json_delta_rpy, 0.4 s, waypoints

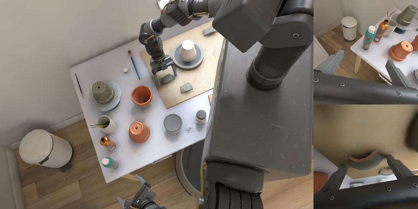R 371 -314 26, -36 43 -83, -76 -65 0, 95. L 383 285 213, 71 -34 -61, -42 -91 0, 100. Base. Camera 161 253 1212, 18 -32 -93, -97 -23 -11

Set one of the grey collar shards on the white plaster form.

{"right": {"position": {"x": -0.1, "y": -0.1, "z": -0.2}, "grip": 0.59}, "left": {"position": {"x": -0.1, "y": -0.1, "z": 0.1}}}
